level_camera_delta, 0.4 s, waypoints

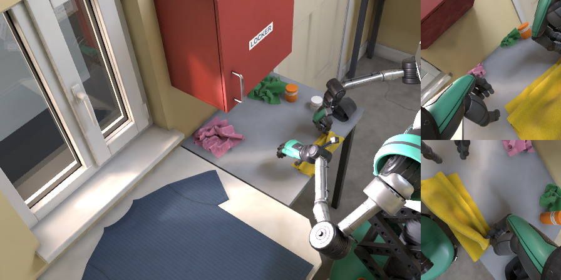R 362 1366 1267, 44 88 -17, -82 47 32, 0, tips 12 55 118, 21 53 125, 3 59 126, -12 49 122, -28 52 109. L 192 1350 1124, -14 97 20, 58 24 -78, 39, tips 15 -20 124, 21 -74 125, 4 -74 125, -12 -74 122, -28 -77 109. Base. Camera 2169, -7 73 68, 100 9 0

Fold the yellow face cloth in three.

R495496502501500501500t504481506i499505500m501501499r500511500l502507500 L500500500500500500500t500500500i500501500m500501500r500501500l500500500 B500500500
